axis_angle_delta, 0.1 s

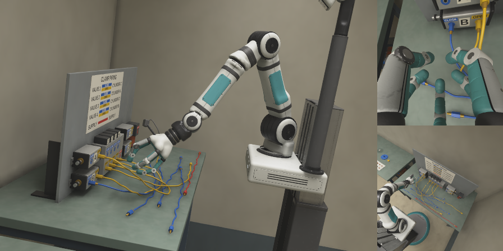R 571 303 145, 68 28 -67, -52 -45 -72, 41, tips 0 -29 146, 26 -8 147, 17 23 147, -17 23 146, -27 -9 146. Base. Camera 285 1620 565, 9 -98 -19, -98 -12 15

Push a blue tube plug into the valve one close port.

position: -4.2 -1.0 -0.2; rotation: -0.48 0.39 0.78 23.6; gripper: 4.1; thumb: 0.0 0.0 0.0; index: 0.0 0.0 0.0; middle: 0.0 0.0 0.0; ring: 0.1 0.0 -0.1; little: 0.0 0.0 0.0
base: 0.0 0.0 0.0
